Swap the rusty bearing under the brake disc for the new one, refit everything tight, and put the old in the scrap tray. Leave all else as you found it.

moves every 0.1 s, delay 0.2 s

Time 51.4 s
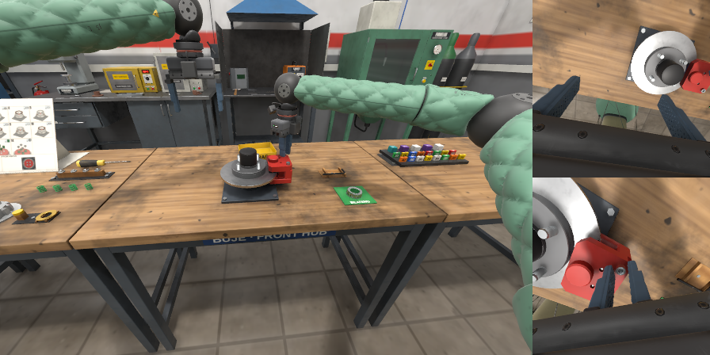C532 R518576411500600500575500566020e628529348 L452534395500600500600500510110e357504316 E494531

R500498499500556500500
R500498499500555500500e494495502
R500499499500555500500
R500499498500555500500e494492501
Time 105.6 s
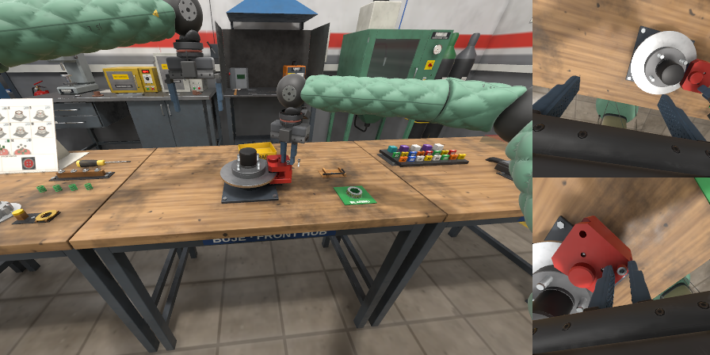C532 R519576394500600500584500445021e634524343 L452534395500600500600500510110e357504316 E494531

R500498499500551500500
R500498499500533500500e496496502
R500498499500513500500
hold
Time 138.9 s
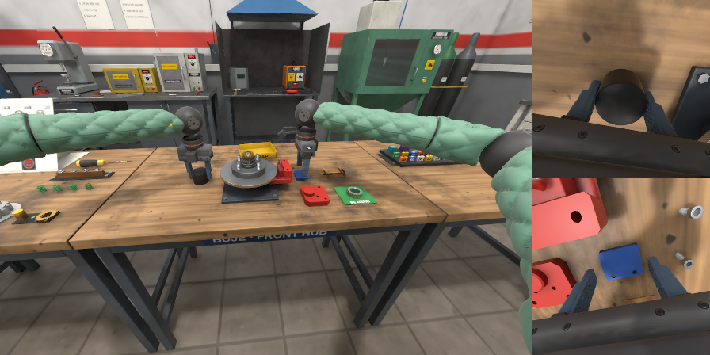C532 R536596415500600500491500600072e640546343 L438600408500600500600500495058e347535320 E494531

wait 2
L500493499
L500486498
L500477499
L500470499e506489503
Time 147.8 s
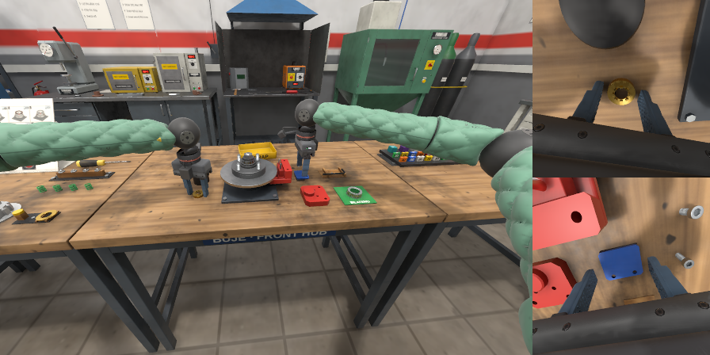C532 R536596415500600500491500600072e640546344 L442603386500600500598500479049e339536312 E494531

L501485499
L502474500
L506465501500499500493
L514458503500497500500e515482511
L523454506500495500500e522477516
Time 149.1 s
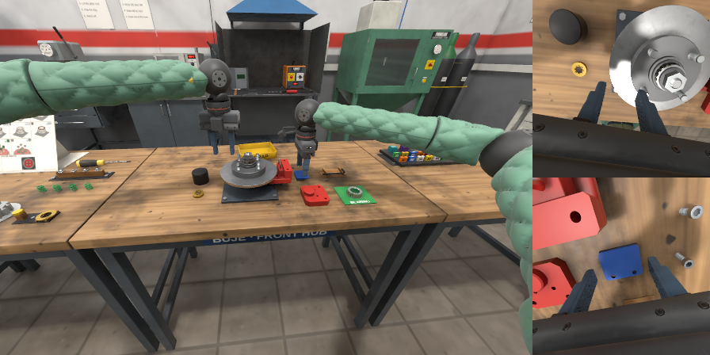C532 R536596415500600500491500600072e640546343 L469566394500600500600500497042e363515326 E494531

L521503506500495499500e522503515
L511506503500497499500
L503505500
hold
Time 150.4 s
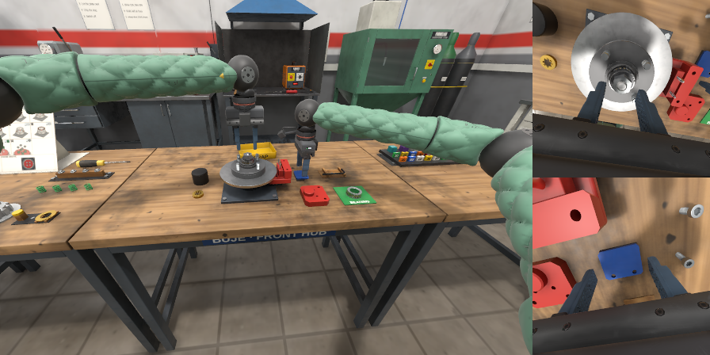C532 R535596415500600500491500600072e640546343 L485566399500600500600500509042e376513334 E494531

L499498499
L500500499
L501504499501499500500
L501509499
L500511499
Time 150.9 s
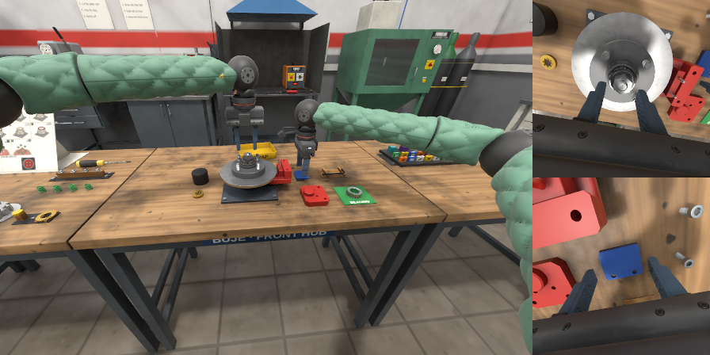C532 R535596415500600500491500600072e640546343 L485566399500600500600500509042e376513334 E494531

L499511499500500500500
L499509499
L499505499
L499501499
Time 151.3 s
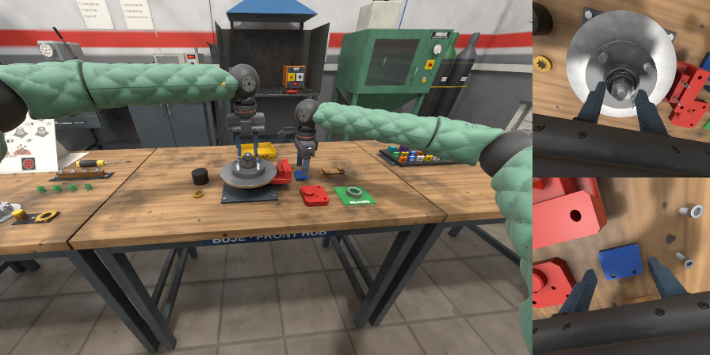C532 R535596415500600500491500600072e640546343 L485571399500600500600500509042e376515335 E494531

L499499499
L499499499500500500460
L499499499500500500460
L499498499500500500461
hold
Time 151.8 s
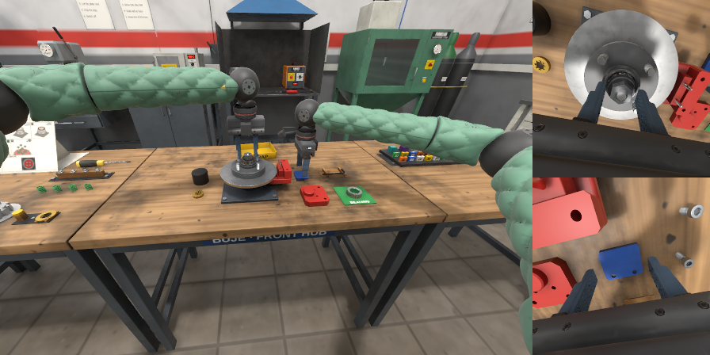C532 R535596415500600500491500600072e640546343 L485573399500600500600500509039e376516335 E494531

hold
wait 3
L499498499500477500500e506497502
L499498499500454500500
L499498499500443500500e507488499
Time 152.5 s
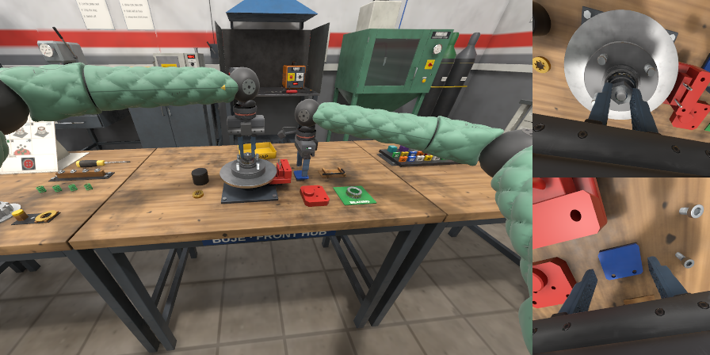C532 R535596415500600500491500600072e639546343 L485573399500600500599500512026e375516335 E494531

L499498499500443500500
L499498499500442500500e508487499
L499498499500444500500
L499498499500444500500e509486498
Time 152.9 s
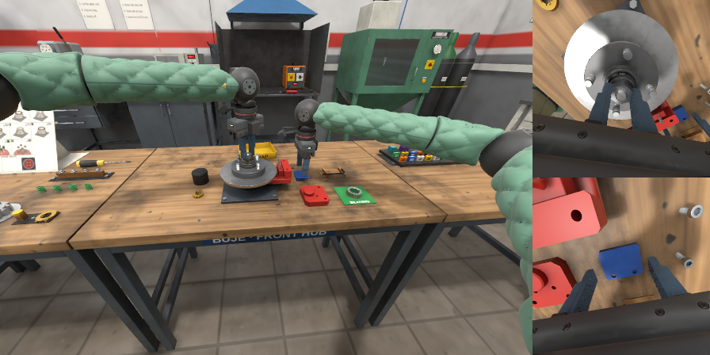C532 R535596415500600500491500600072e640546343 L485573399500600500560500580026e377510333 E494531

L499498499501443500500
L499498499501443500500
L499498499500444500500e511485498
L499498499500443500500
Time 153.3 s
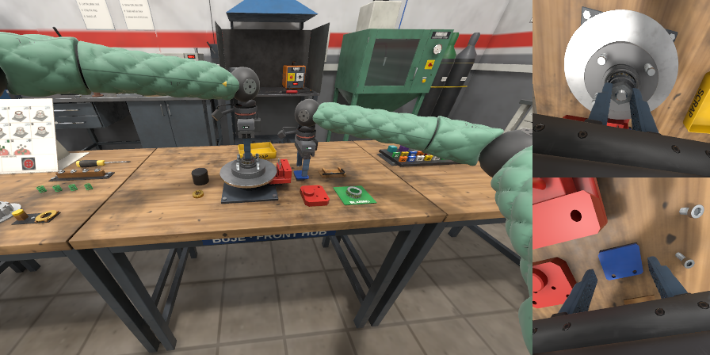C532 R535596415500600500491500600072e639546344 L485572399500600500482500598026e379502331 E494531

L499498498501444500500e513483497
L499498498501443500500
L499498498500444500500e516482496
L499498498500444500500
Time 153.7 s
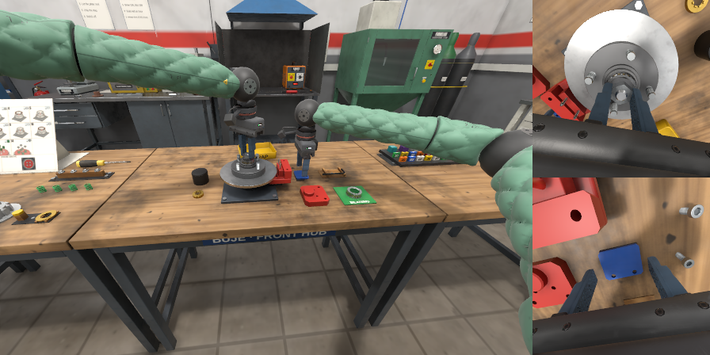C532 R535596415500600500491500600072e639546343 L485573399500600500415500553026e382494328 E494531

L499498498500444500500
L499498498500444500500e520481497
L499498498500444500500
L499498498500445500500
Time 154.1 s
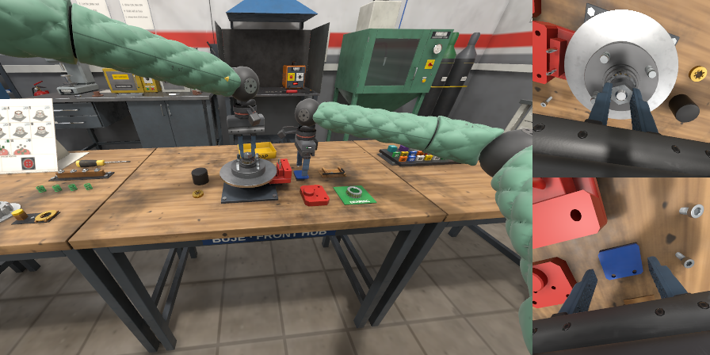C532 R535596415500600500491500600072e639546343 L485572399500600500404500473026e387484324 E494531

L499498498500444500500e526481495
L499498498500443500500
L499498498500446500500
L499498499500465500500
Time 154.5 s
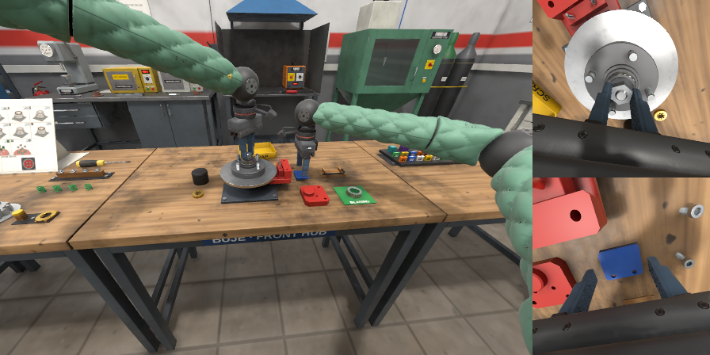C532 R535596415500600500491500600072e639546343 L485572399500600500452500412026e395473319 E494531

hold
hold
hold
L499498499500500500516
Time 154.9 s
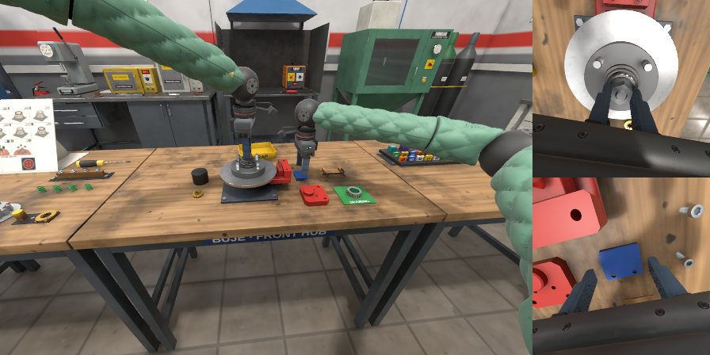C532 R535596415500600500491500600072e639546344 L485572399500600500492500400026e402467316 E494531

hold
hold
hold
L499499498500504500500
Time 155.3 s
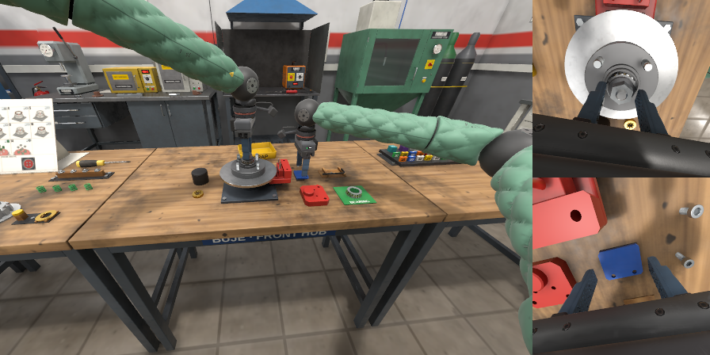C532 R535596415500600500491500600072e639546344 L485572399500600500492500400042e402467316 E494531

L500499498500523500500e482528519
L499499499500543500500
L497500500500552500500
L499499499500554500500
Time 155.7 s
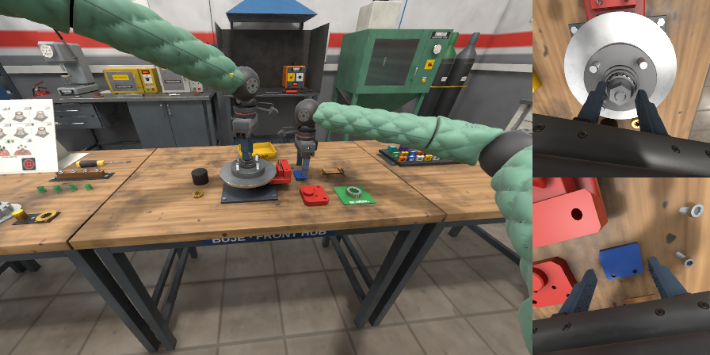C532 R535596415500600500491500600072e639546344 L485572399500600500470500405042e398470318 E494531

L501498498500555500500
L500498498500555500500
L499499498500556500500e489529515
L498499499500556500500
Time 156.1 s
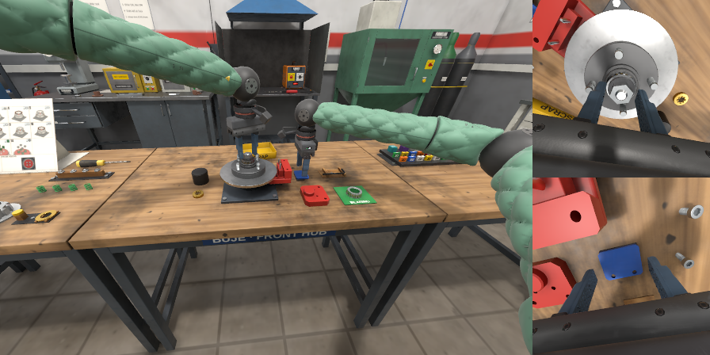C532 R535596415500600500491500600072e639546343 L485572399500600500411500454042e389482323 E494531

L499499499500555500500
L499499499500555500500e493527513
L500499499500556499500
L500498499500555499500e495525512
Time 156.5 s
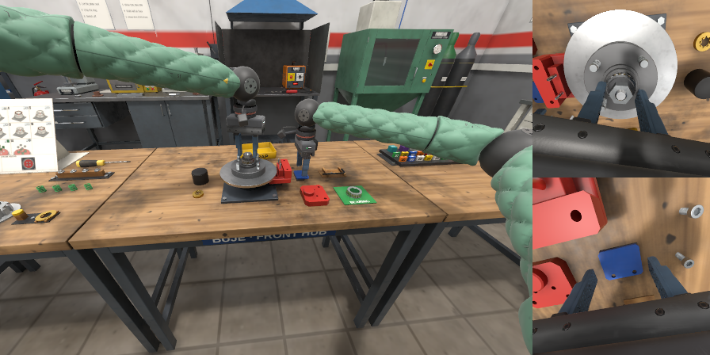C532 R535596415500600500491500600072e639546343 L485572399499600500406499533042e383492327 E494531

L499499499500555500500
L499498498500555500500
L499499498500556500500e498523511
L499499499500555500500
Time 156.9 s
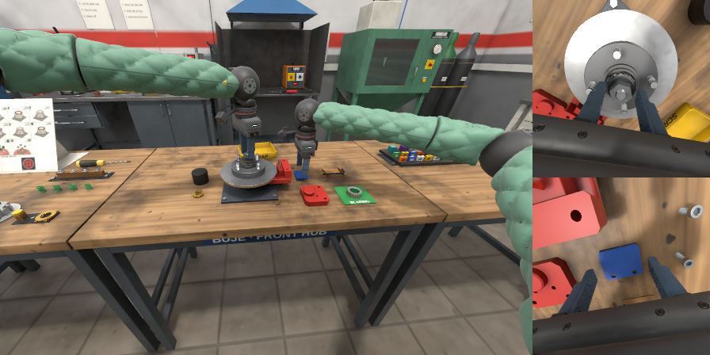C532 R535596415500600500491500600072e639546343 L485572399500600500458500591042e379501330 E494531

L500499499500554500500
L500499499500554500500e500522510
L499498499500556500500
L499498498500556500500e501519508
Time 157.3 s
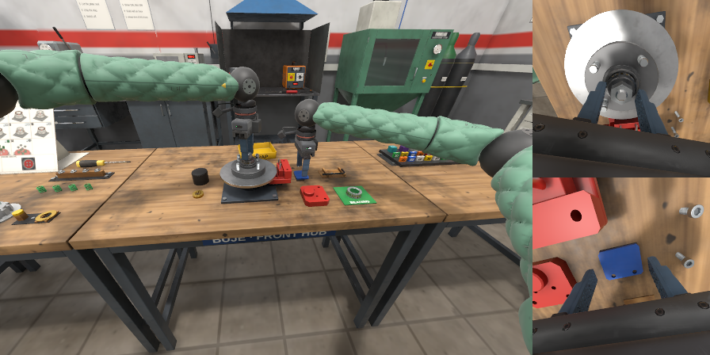C532 R535596415500600500491500600072e640546343 L485572399500600500536500593042e377509333 E494531

L499499499500556500500
L499499499500555500500
L499499499500555500500e502518508
L499499499500556500500
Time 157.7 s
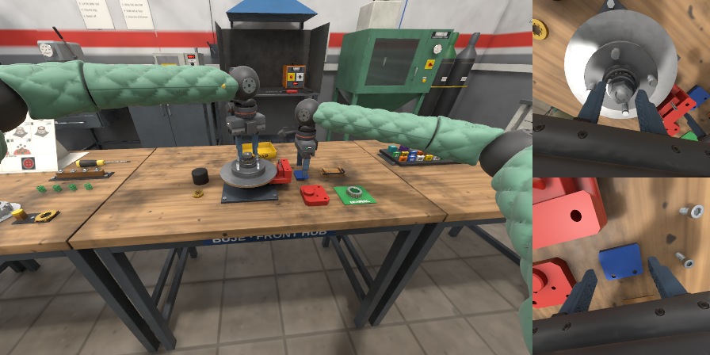C532 R535595415500600500491500600072e640546343 L485572399500600500592500539042e376515335 E494531

L499498499500556500500
L499499498500552500500e503516507
L499499499501533500500
L500498499501513500500
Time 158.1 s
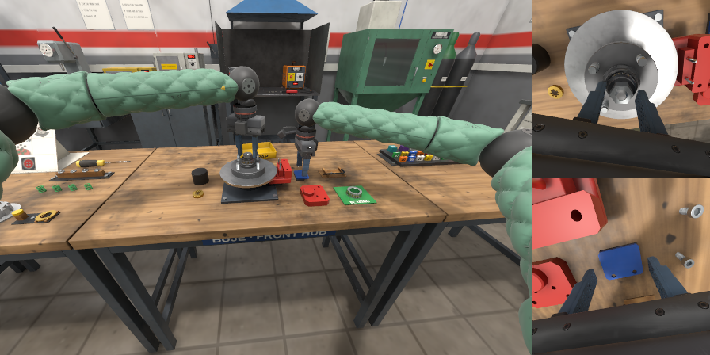C532 R535596415500600500491500600072e640546343 L485572399500600500592500461042e375521337 E494531

hold
L499498498500500500460
L499499498500500500460
L499499499500500500460
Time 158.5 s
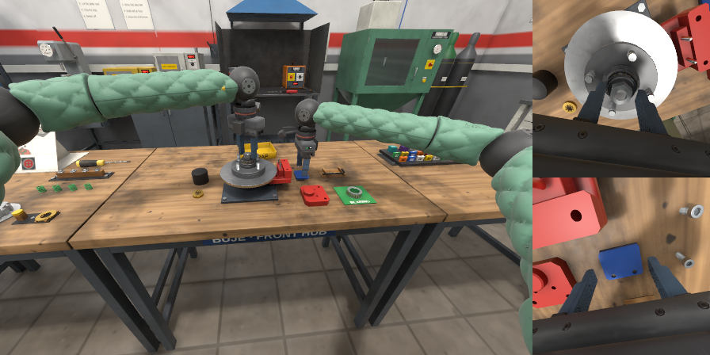C532 R535596415500600500491500600072e640546343 L485572399500600501582500443042e375523337 E494531

L499499499500500500473
L499499499500496500500
L499498499500477500500
L499498499500457500500e505494501
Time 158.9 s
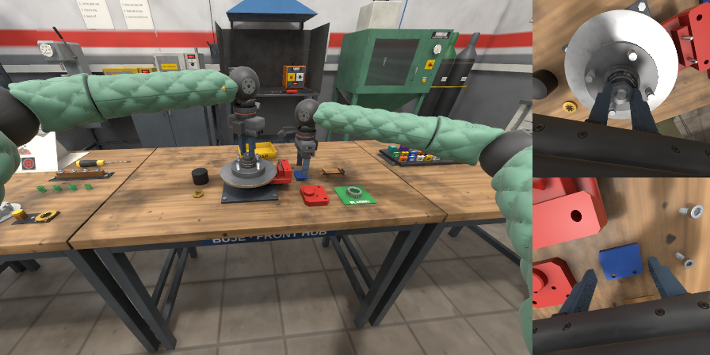C532 R535596415500600500491500600072e640546343 L485572399500600500582500443026e375523337 E494531

L499498499500448500500
L499498499500445500500e506490500
L499498499500445500500
L499498499500445500500e507490500
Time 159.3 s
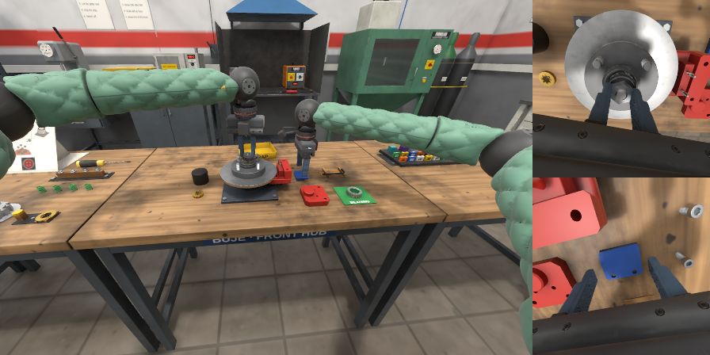C532 R535596415500600500491500600072e640546343 L485572399500600500600500501026e375520336 E494531

L499498499500444499500
L499498499500444500500e506489499
L499498499500445500500
L499498499501444500500e507487498
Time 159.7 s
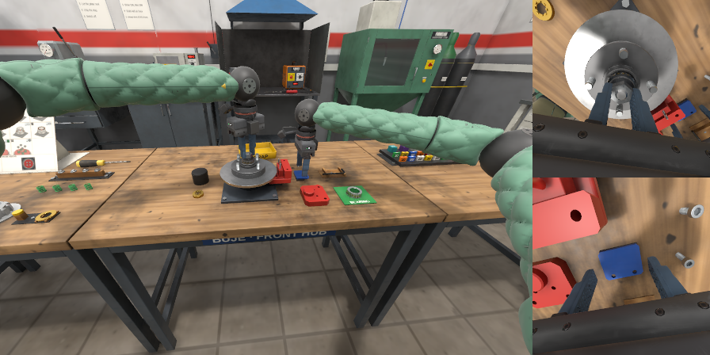C532 R535596415500600500491500600072e639546343 L485572399500600500569500572026e376513334 E494531

L499498499500444500500
L499498499500445500500e508487498
L499498499501444500500
L499498499501444500500e510485498
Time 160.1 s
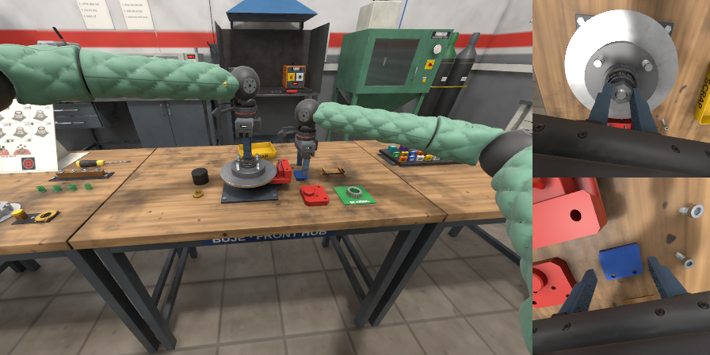C532 R535596415500600500491500600072e639546343 L485572399500600500496500600026e378507332 E494531

L499498498501445500500
L499498498501444500500e511484497
L499498498501445500500
L499498498500445500500e514483497
